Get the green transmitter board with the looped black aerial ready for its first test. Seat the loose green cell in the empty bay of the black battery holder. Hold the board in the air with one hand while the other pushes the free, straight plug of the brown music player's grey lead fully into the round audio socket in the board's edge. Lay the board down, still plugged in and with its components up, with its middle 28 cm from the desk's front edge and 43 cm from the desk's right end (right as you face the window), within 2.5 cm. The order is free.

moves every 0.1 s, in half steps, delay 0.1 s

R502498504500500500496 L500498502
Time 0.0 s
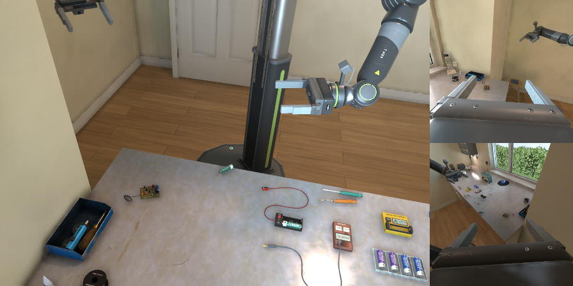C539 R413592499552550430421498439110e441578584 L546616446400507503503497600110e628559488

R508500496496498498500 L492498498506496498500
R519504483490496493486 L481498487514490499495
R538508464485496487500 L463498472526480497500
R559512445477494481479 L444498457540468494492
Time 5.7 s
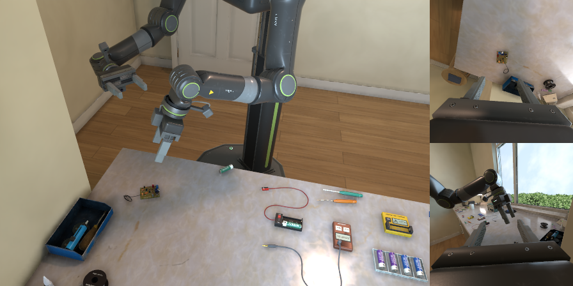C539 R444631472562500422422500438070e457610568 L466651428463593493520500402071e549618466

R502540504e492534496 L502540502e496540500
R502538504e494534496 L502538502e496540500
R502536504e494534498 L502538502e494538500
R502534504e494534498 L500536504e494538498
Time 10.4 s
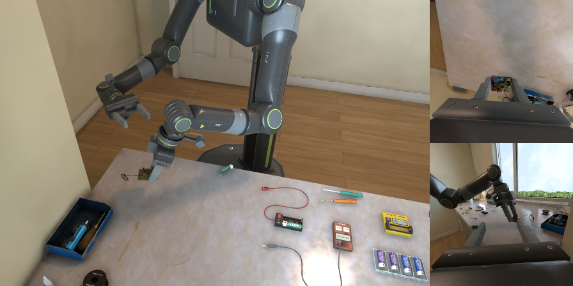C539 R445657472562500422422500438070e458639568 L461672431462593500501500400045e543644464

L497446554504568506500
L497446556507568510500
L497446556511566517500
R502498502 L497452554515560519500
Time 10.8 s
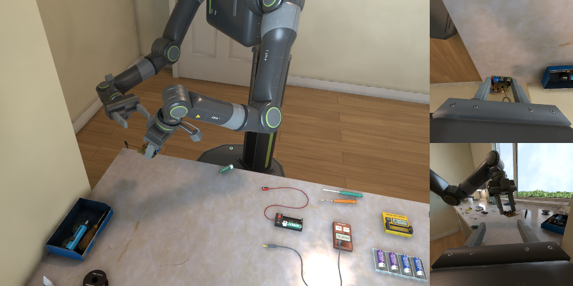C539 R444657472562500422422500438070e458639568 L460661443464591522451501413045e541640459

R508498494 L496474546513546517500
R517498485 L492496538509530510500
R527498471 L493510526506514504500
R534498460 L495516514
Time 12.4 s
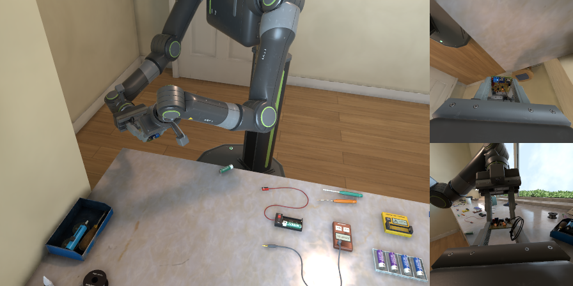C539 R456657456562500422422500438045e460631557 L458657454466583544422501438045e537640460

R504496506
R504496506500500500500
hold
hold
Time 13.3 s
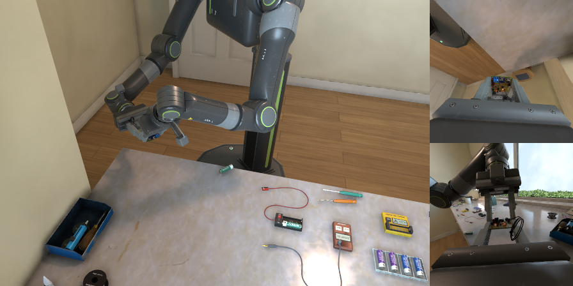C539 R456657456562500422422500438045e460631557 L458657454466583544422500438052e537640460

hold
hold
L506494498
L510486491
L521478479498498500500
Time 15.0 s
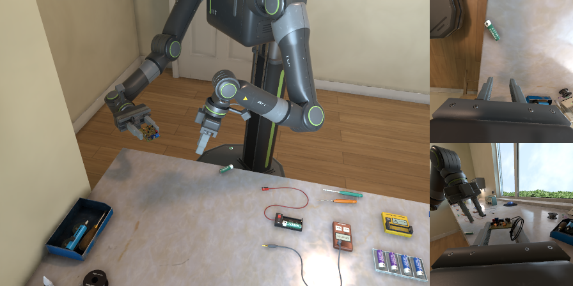C539 R456657456562500422422500438045e460631557 L497666449469594487500486401036e578646470

L585538520515436511500
L569532518511446513500
L549522513508462508500
L528512509506478504497
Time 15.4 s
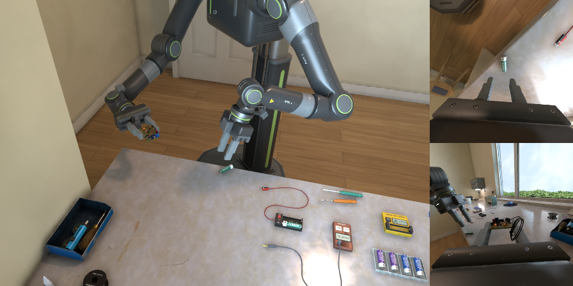C539 R456657457562500422422500438045e460631557 L514674453469593481546497411036e601640478

L510504505502492502497
L502500502500500500497
L500498502500500500497
hold
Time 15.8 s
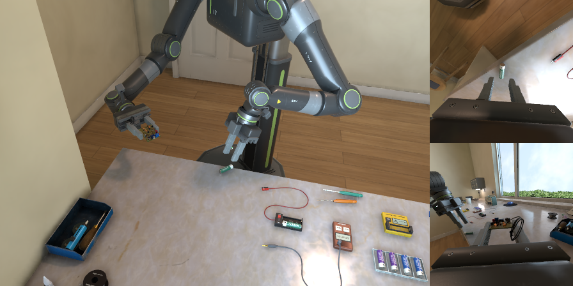C539 R456657457562500422422500438045e459631557 L518676453469593480554500416033e606638480

hold
hold
L496514498
L490530493
L486542493498498500500
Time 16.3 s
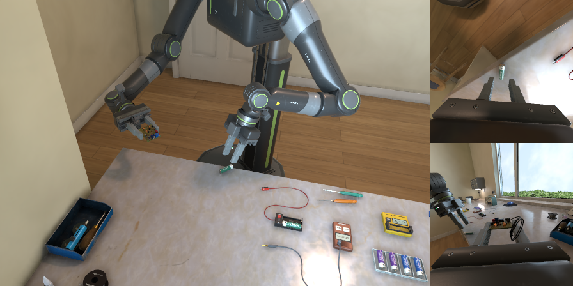C539 R456657457562500422422500438045e460631557 L517679453469593480555500416033e605639481

L484546491
L488534493
L494520498500498500500
hold
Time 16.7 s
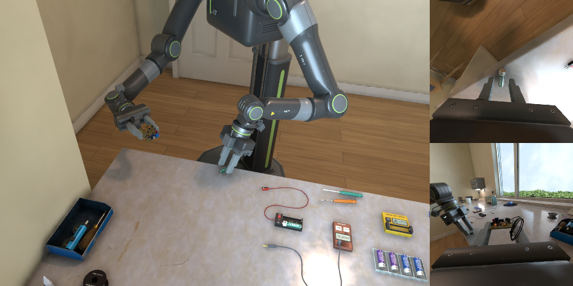C539 R456657457562500422422500438045e460631557 L514687451469593479556500417033e600645488

L500500502
hold
L500498502500500500467
hold
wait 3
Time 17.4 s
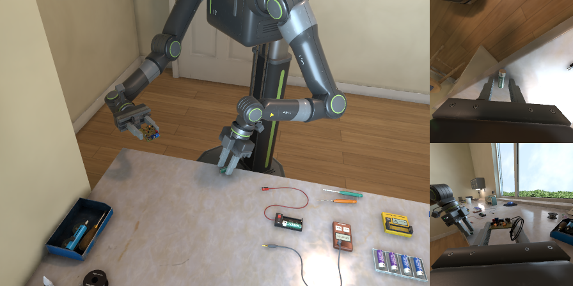C539 R456657457562500422422500438045e460631557 L514688451469593479556500417027e599646488

hold
hold
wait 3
L502484502
L502470502498502500500
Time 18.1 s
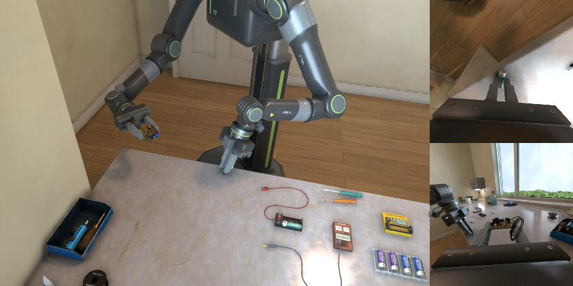C539 R456657457562500422422500438045e460631557 L514688451469593479556500417013e599646488

L510458495496506496500
L523450481492512494500
L546464458483524487500
L569484439475536479500
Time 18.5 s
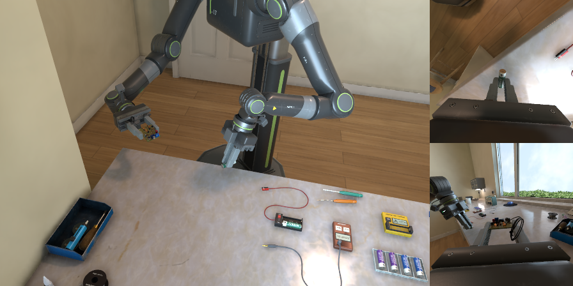C539 R456657457562500422422500438045e460631557 L517679448470593477552496415013e603640480

L580494432475542477500
L584496430479544477500
L582496430483546479500
L580496432487548483500
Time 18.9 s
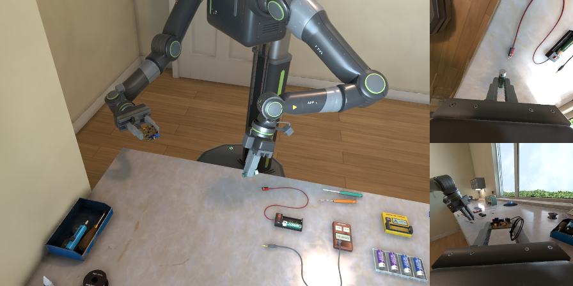C539 R456657456562500422422500438045e460631557 L534678434478593469521474406013e616616467

L577498434490548493500
L571496440494546500500
L554494455498536504500
L534494470498524504500
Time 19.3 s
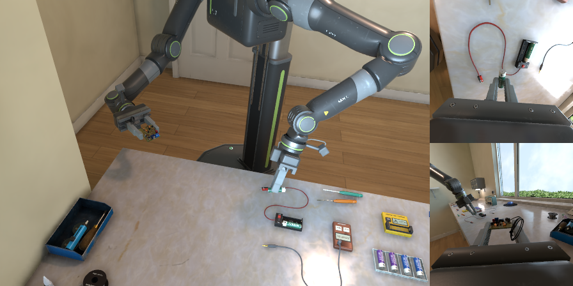C539 R456657457562500422422500438045e460631557 L551678419473592472484467407013e621585457

L515494485498512502500
hold
hold
hold
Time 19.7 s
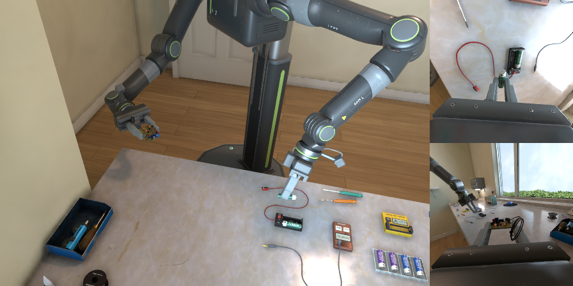C539 R456657457562500422422500438045e460631557 L555677414469592474474466410013e619577455

hold
L502496504
L502496506
L502494506
hold
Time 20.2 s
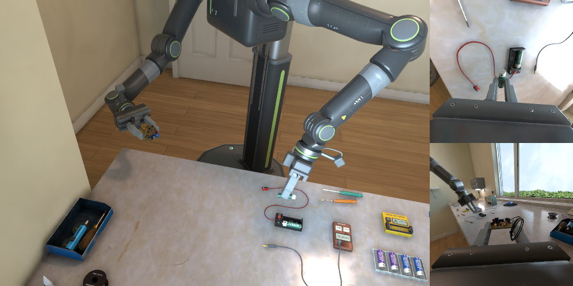C539 R456657457562500422422500438045e460631557 L555677414469592474474466409013e619577455

hold
hold
L504500496
L507502486500502500500
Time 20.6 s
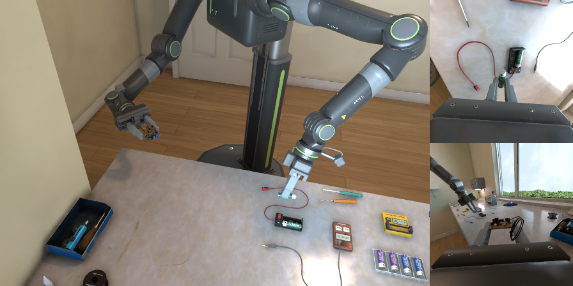C539 R456657457562500422422500438045e460631557 L555677414469592474474466410013e619576454

L509506472
L512510459
L512514457
L510516460
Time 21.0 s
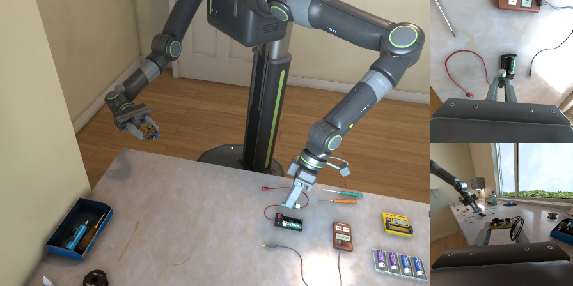C539 R456657456562500422422500438045e460631557 L557680406469592475474466410013e620582455

L507518476
L504518494
L502512502
L500506502
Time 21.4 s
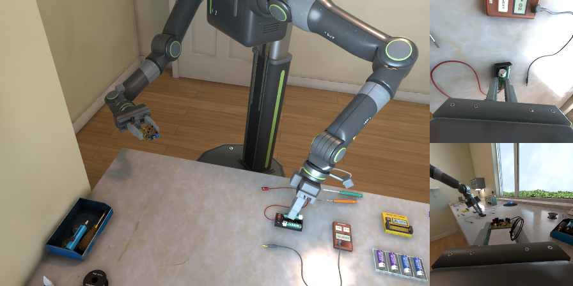C539 R456657456562500422422500438045e460631557 L559684402469592475474466410013e620591457

L498502504500502502500
L496502504500502506500
L498502504501500510500
L500500504503500514500
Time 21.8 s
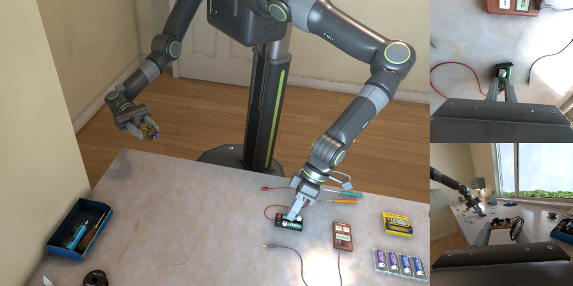C539 R456657457562500422422500438045e460631557 L558685402465591476474466410013e620594459

L502500504503500516500
L502500502503500514500
hold
L500498502500500502510
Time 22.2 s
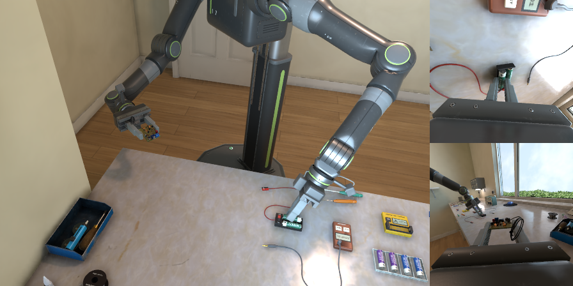C539 R456657457562500422422500438045e460631557 L558686402456587478477466409013e621595460

L500498502500500500506
hold
hold
hold
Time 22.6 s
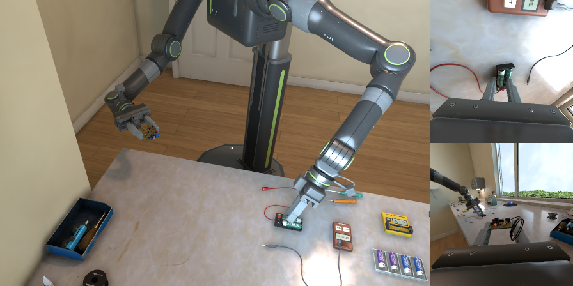C539 R456657457562500422422500438045e460631557 L558686402456587478477466409023e621595460

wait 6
L500498502
hold
hold
L500488502
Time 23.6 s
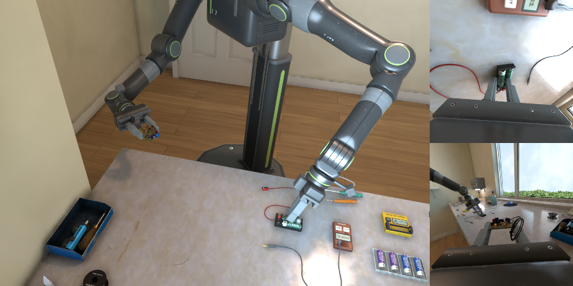C539 R456657457562500422422500438045e460631557 L558686402456587478477466409019e621595460

L500474502498500500503
L506462500496504496500
L512456499493510490511
L524470497485524479500
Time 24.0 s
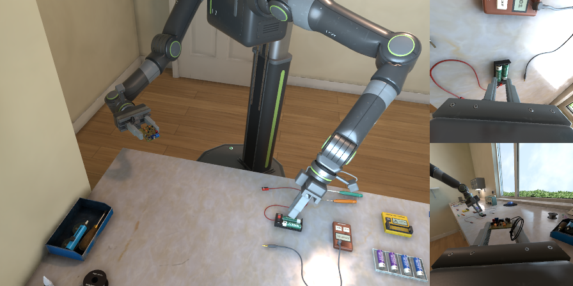C539 R456657456562500422422500438045e460631557 L559680401458588477474465410020e621588458

L536488494476536469513
L545496490474542465500
L547498488476546465511
L547500488478548465500
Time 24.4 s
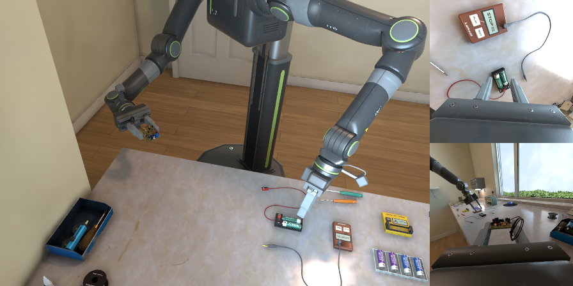C539 R456657457562500422422500438045e460631557 L567678399472592472442461428047e619578454

L547498490480550465511
L548498492482550467500
L549498490484552469508
L547498490485554471500
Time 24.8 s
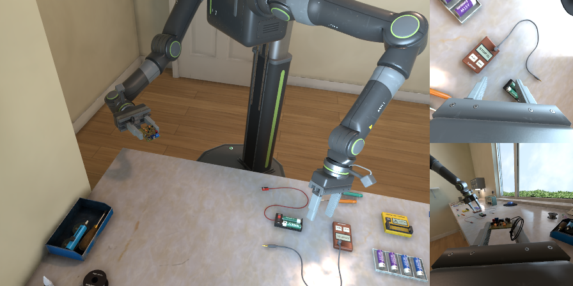C539 R456657457562500422422500438045e460631557 L577678396484593467411472463069e619575454

L547498490487554471500
L547496490489554471500
L542496492491552474500
L532496496493540480500
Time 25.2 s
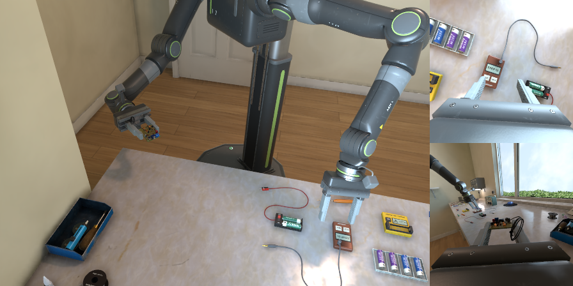C539 R456657457562500422422500438045e460631557 L588679393490593464400492505070e619572454

L520498499495524488500
L510498501496512494500
hold
hold
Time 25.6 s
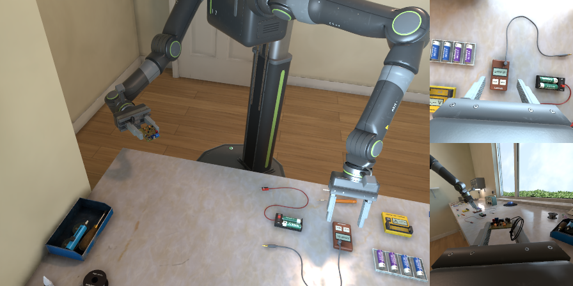C539 R456657457562500422422500438045e460631557 L591679392492592463402500522070e620572455

L500496504
L500498502
L502516492
L503536484498502502500
L501542484
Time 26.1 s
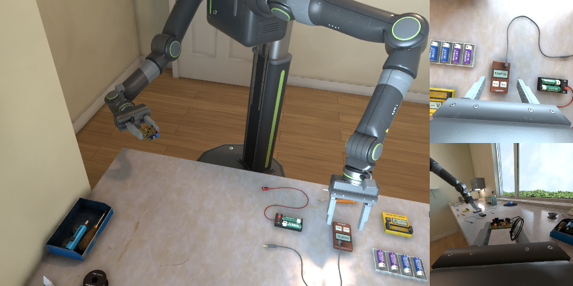C539 R456657457562500422422500438045e460631557 L592682391492592463402500522070e621576456

L499534488
L498516496500500500500
L500502502
hold
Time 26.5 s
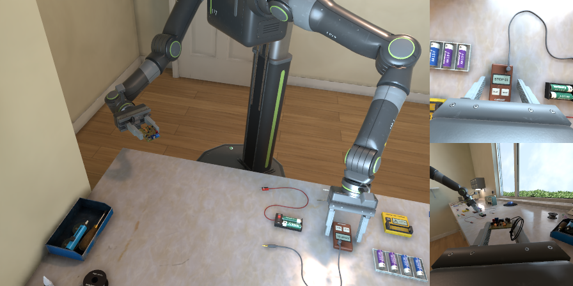C539 R456657456562500422422500438045e460631557 L591688388491592463403499523070e622590460

L502496502500500500460
L502496502500500500460
L500498502500500500460
L500498504500500500460
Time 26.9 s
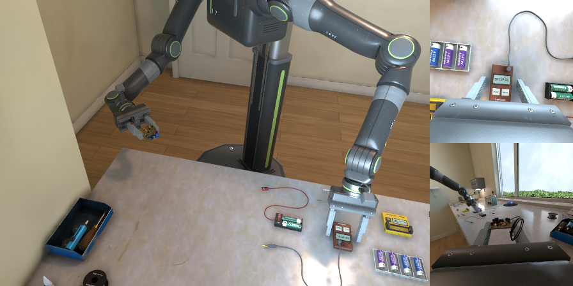C539 R456657457562500422422500438045e460631557 L592688388491592463403500523061e622590460

L500496504498500500460
L500496504498500500490
L502496502500500500490
L502496502500500500490
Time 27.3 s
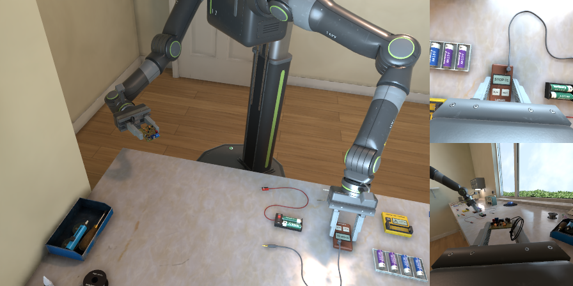C539 R456657457562500422422500438045e459631557 L591688388491592463403500523047e622590460

hold
hold
hold
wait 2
L500486504
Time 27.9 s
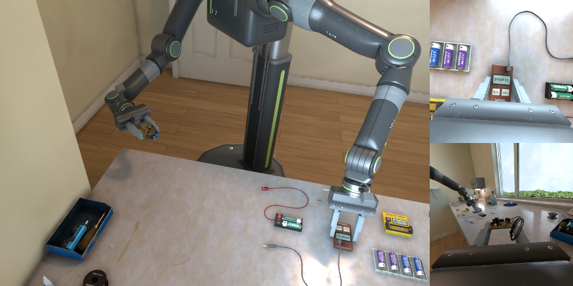C539 R456657457562500422422500438045e460631557 L592688388491592463403500523047e622590460

L500470504
L496450502
L488438501500498500500
L460446502500496500500
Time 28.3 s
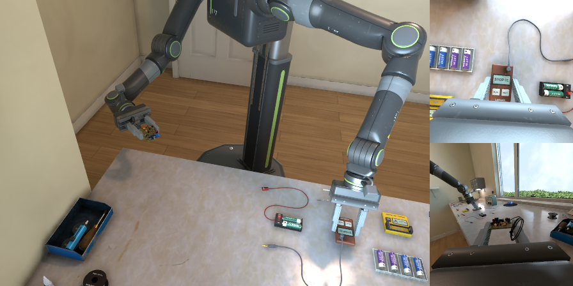C539 R456657457562500422422500438045e460631557 L591680388491592462403500523047e621582457

L432464503500494500500
L414476500500494500500
L404480499500492500500
L402482499500492502500
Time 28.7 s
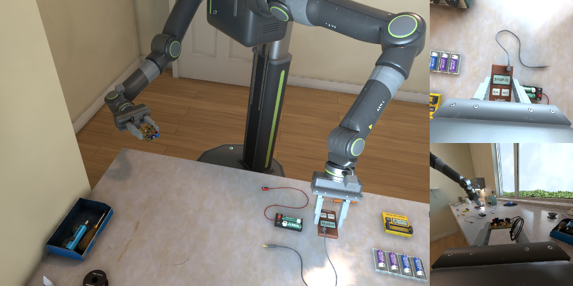C539 R456657457562500422422500438045e459631557 L575673387493592462402500518047e616574452

L400484499500492502500
L400484501500492500500
L402486505500492500500
L409490517500492500500
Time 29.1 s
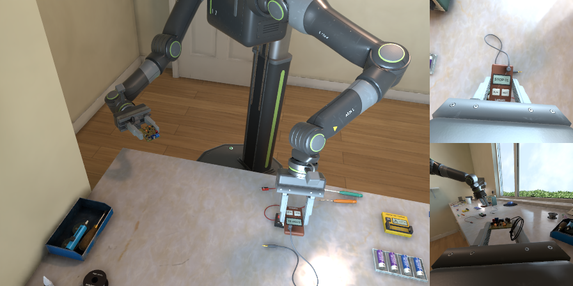C539 R456657456562500422422500438045e460631557 L553670387495593462401500512047e611592450

L416494534500492500500
L425498554498492500500
L434502571498492502500
L438504579500490502500
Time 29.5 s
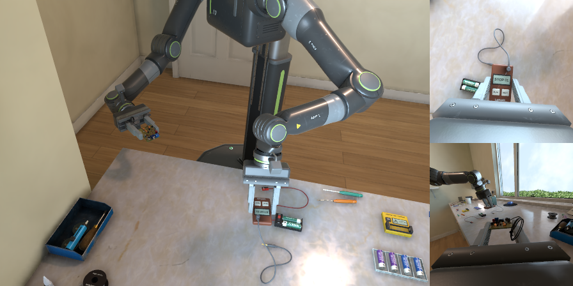C539 R456657456562500422422500438045e460631557 L534670395498592462400500505047e601611450

L440506583502490500500
L440508583500492500500
L440508583500492500500
L440508583500492500500
